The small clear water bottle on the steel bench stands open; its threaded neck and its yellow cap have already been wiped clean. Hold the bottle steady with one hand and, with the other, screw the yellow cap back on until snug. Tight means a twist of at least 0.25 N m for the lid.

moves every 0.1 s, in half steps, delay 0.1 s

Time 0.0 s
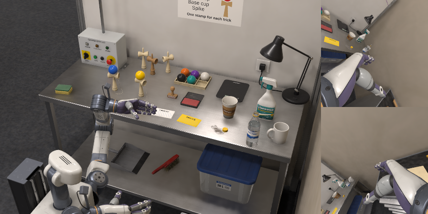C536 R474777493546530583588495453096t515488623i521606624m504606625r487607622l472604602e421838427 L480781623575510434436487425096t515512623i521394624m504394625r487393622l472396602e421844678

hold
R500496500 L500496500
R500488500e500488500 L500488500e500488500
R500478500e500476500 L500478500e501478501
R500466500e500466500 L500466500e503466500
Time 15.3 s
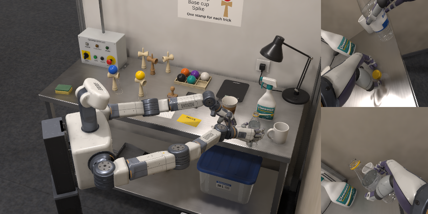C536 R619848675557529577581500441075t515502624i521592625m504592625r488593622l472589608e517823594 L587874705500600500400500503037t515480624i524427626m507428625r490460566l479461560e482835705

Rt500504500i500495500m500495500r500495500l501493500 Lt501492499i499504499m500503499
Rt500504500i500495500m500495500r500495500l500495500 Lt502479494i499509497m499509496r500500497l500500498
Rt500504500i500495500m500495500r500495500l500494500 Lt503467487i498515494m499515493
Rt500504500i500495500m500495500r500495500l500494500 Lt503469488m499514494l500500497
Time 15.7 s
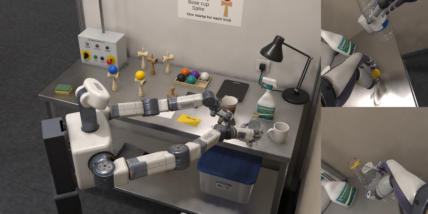C536 R619848675557529577581500441064t515507624i521586625m504586625r488587622l473579609e517823594 L587874705500600500400500503024t515473624i524434625m506434625r490460565l479461559e482835705

Rt500504500i500495500m500495500r500495500l500494500 Li498516495m500516494r500500497l501500497
Rt500505500i500495500m500495500r500495500l500495500 Lt502472489i497515495m500515494
Rt500507500i500497500m500499500r500495500l500506500 Lt502474491i497514496m500514495r500500497l501499498
Rt501522497i500490499m500496499r500497500 Lt502477492i497513496m499512495r500500497l500500498
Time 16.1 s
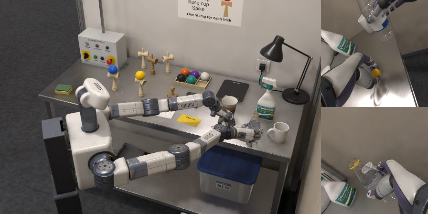C536 R619848675557529577580500441058t515508624i521582625m504582625r488581622l472573609e517823594 L587874705500600500400500503023t515472624i524434625m507433625r491460561l479461555e482835705

Rt502537492i500483497m500492498r500496499 Lt502479493i498512497m499511496l500500498
Rt503540491i499480497m500490498r500495499 Lt501482494i499510497m500510496r499500497l500500498
Rt503540489i499477496m500487497l500497500 Lt501483495l500499498
Rt503539490m500486498 Lt501484496m500510497r500499498
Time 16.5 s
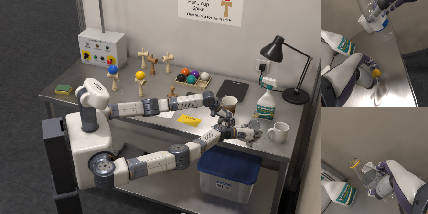C536 R619848675557529577581500441054t515513624i521581625m504582625r487581621l473580609e517823594 L587874705500600500400500503024t515472624i524434625m506433625r490460558l479460553e482835705

Rr500494499 Li498509498l500499499
Ri500477496l500497500 L500500500500498500500t501481494i498510497l500499499
L496484500500494500500m500510496r499499499
L493462501502490501500t501481494l500499499
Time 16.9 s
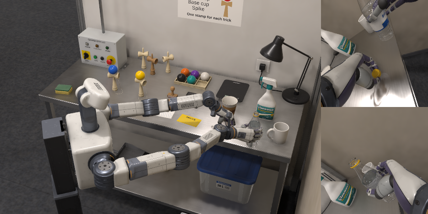C536 R619848675557529577581500441053t515513624i521581625m504581625r487581621l473576609e517823594 L587874705500600500400500502024t515473624i524434625m506434625r491459557l478459551e482835705

R498496499l500501500 L486434501502484501500t501482495i499509498r499498499
R498490499 L478414502500476500500t501481494
R500482500 L470404500500468500500
R499474502 L466398499500464500500e494462524
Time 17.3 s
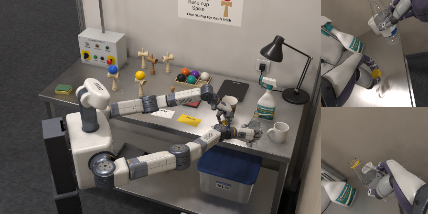C536 R619848675557530577581500441053t515513624i521581625m504581626r487581621l473576609e517823593 L583859705500600500401500487024t515473624i524435625m507434625r490458556l478458551e480833709

R491470504 L459396500500464500500
R480472507500498500500 L456394501500462500500
R465476513500496500500 L457394499499462502500t501482495m499509497
R454482518500496500500 L454396500499462502500
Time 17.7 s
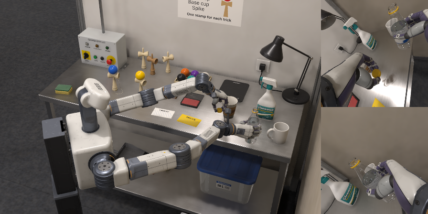C536 R616842677556530577581500441053t515513624i521581625m504581626r487581621l473576609e518819592 L575837705501600500408501460024t515473624i524435625m507434625r490457556l478458551e479825714

R440490526500494500500 L453404499501462503500
R431494533500494500500 L454414500501462503500
R420498538500492500500 L457430499500462500500t501483495
R413498541500492500500 L459446500500462500500
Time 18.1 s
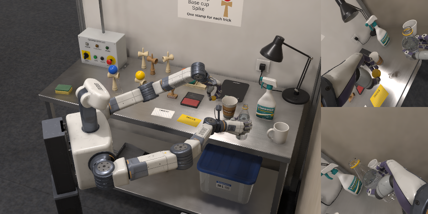C536 R603841683553530579583500445053t515513624i521581625m504581626r487581621l473576609e519816587 L566818706500600500423500436024t515473624i524435625m506434625r490457556l478458551e480815713

R411498542501492498500e499484502 L463464500499462502500e502472492
R407496544501490498500 L469478499499464502500e501476494
R407498544500490500500 L473490499501464503500e496466500
R411500542499492502500 L480498498501462503500e489450503
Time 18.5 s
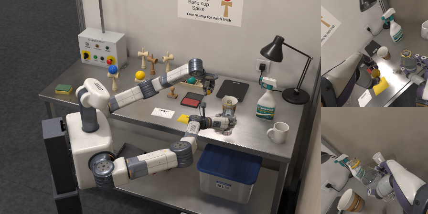C536 R584841692548529583587500450053t515513624i521580625m504581626r487581621l473576609e519813587 L558811706500600500443500418024t514473624i524435625m506434625r490457556l478458551e480809712

R413502541500492500500 L488498500500462500500e488440500
R417508539502492501500 L493500501500462500500e492440489
R427516533502494501500 L497500501500462500500e495446479
R439520528500494500500 L501502498500462500500e501452469
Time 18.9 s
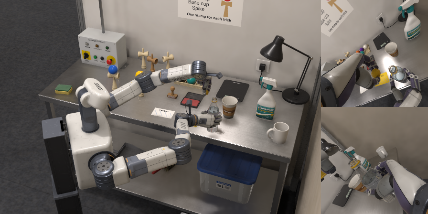C536 R565842701543529585589500455053t515513624i521580625m504581626r487581621l473576609e518812592 L556811706500600500469500405024t514473624i524435625m506434625r490457556l478458551e478798712

R452522521500494500500e491502520 L501506498500464500500e505460466
R464522516e491498520 L498512499500464500500e508468465
R479516509500498500500e494496515 L498516499500462500500e510476462
R489512503e496498507 L500520500500462500500t502484496e513482457
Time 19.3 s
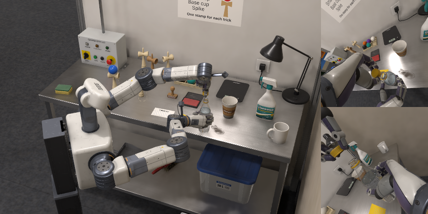C536 R556847705541529587590500457053t515513624i521580625m504581626r487581621l473576609e516813596 L556813706500600500496500400024t514473624i524435625m506434625r490457556l478458551e478789705

R498508499e498498503 L500522500500462500500e514488453
R501504498 L499518497500464500500e514492450
R500506500 L499514497500472500500e513496457
R500508500 L500510500500482500500e511500472
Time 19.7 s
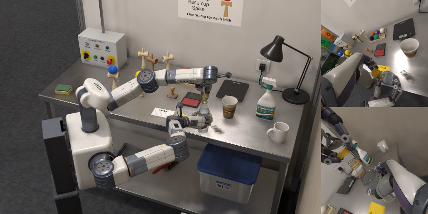C536 R555848705540529587591500458053t516512624i521580625m504581626r487580621l473576609e516813597 L556817705500600500523500403024t514473624i524435625m506434625r490457556l478458551e481786695

R500508500 Lm501507497e507502488
hold
L502502501500500500500t502484496
Rt501539489m500488497r501495500l500499500 L502500501
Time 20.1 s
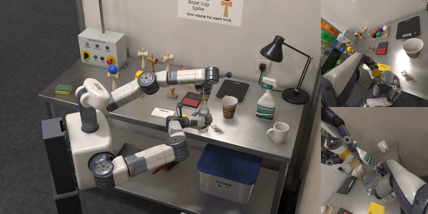C536 R555849705540529587591500458053t516512625i521580625m504581626r487580621l473576609e516813597 L556818706500600500528500404024t514473624i524435625m507434625r490457556l478458551e482786692

hold
L499504502
L498510503
L498512503
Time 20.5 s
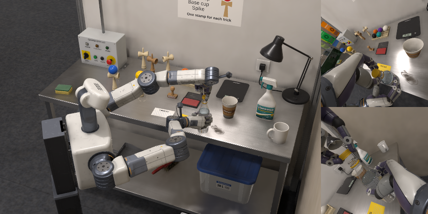C536 R555849705540529587591500458053t516513624i521580625m504581625r488580622l473575609e516813597 L556819706500600500528500404024t514473624i524435625m507434625r490457556l478458551e482786692

L502512501
L503512499
L503510499
L502510501
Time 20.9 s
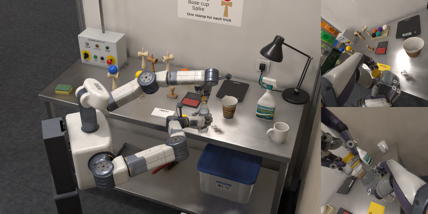C536 R555849705540529587591500458053t516513624i521580625m504581625r488580622l473575609e516813597 L556821706500600500528500404024t514473624i524435625m507434625r490457556l478458551e482787694

L499510502
L499510502
L502510501
L503508499
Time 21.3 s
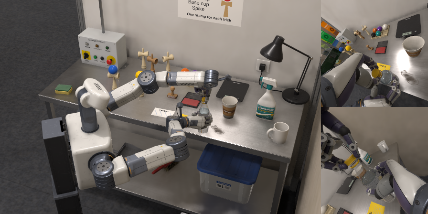C536 R555849705540529587591500458053t516513624i521580625m504581625r488581622l473575609e516813597 L555823706500600500528500404024t514473624i524435625m507434625r490457556l478458551e482788695

hold
hold
hold
L502504501499534502500
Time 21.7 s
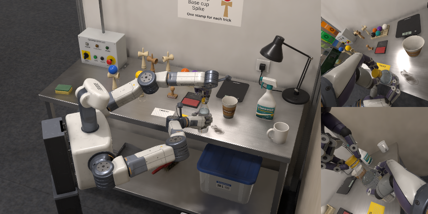C536 R555849705541529587591500458053t516513624i521580625m504581625r488581622l473575609e516813597 L555823706500600500528500404024t514473624i524435625m507434625r490457556l478458551e482788695

L502504501499570502500t503483495i498508497e454470580
L499506502500590500500
L499506502500598500500
L500504500498604499500e434498594
